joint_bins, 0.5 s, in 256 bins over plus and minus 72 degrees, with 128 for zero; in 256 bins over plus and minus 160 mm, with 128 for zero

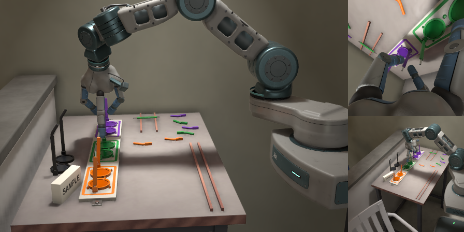R joints 63 -53 43 73 44 56 -39, 565 -373 96, -7 -38 -92, 99 -15 -1, 18, tips 0 -19 158, 124 0 138, 0 19 157, -124 0 138. Torso joints 546. Base. Camera 657 936 494, -22 -93 -31, -97 23 0

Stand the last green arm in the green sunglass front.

125 129 125 128 132 130 126 30 128 128 128 128 128 128 128 128 128 128 128 128 128 128 128 128
